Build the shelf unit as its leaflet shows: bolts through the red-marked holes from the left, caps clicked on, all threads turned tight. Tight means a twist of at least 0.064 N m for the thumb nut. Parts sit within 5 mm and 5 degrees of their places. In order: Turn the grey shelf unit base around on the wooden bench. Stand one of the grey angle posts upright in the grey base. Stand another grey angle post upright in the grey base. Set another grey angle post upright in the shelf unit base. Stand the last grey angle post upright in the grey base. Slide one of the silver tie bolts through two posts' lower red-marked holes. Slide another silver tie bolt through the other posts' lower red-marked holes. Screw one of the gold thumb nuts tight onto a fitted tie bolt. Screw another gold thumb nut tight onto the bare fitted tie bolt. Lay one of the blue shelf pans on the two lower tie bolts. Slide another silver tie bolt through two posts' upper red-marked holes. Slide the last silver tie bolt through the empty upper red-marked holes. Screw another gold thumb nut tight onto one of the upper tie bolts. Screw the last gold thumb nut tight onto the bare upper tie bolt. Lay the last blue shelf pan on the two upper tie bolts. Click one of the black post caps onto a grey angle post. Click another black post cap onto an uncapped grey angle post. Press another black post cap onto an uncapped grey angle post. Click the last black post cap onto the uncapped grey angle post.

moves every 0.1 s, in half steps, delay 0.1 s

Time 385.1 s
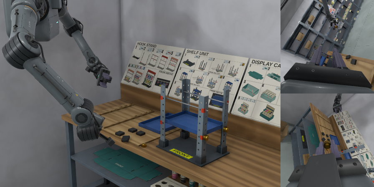C517 R458638611503525597546413520024e405552550 L456624722522500403468594492037e398564825

B526477521
B530473525
B534468529
B538465533
B542463536
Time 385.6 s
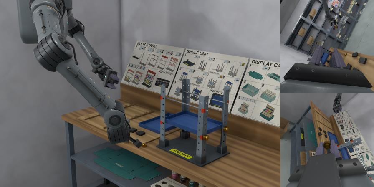C517 R482638604494525597544414525024e433552540 L469624714532500405469594489037e401564813

B545460538
B548458540
B550456542
B551455543
B552454544
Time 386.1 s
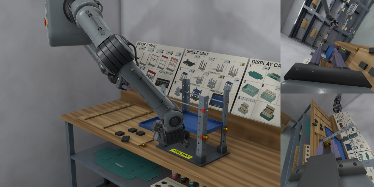C517 R526638599478525594539413532024e493552527 L495624706547500412471594484037e411564790

B553453545
B553454544
B552454544
B550455543
B548457541
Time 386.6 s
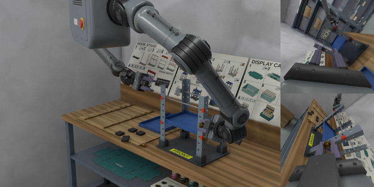C517 R566638602463525590533413537024e539552525 L519624702560500420474594480037e422564774

B546459539
B544461537
B541464534
B536467531
B532471528
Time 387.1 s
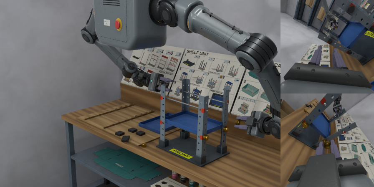C517 R603638609451525583527413542024e588552529 L541624701571499430477594476037e435564758

B528475524
B523479519
B518483515
B513488511
B507493507
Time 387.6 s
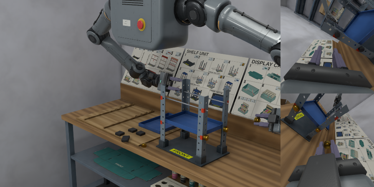C517 R622638615444525579524413544024e616552535 L554624703577499436479594474037e444564750

hold
hold
hold
hold
R500498500 L498500499
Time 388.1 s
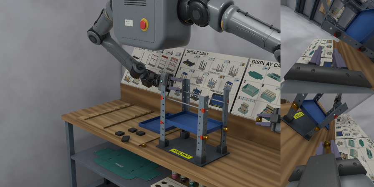C517 R623638616444525579524413544024e620552536 L554624703577500436479594474037e445564749

R496494495506498497500 L480502496497504501500
R490486493515494492500 L462506487495510504500
R479474493527488487500 L455510465492520511500
R465464497537486481500 L459510445488526514500
R450460514543486478500 L487506448491518509500
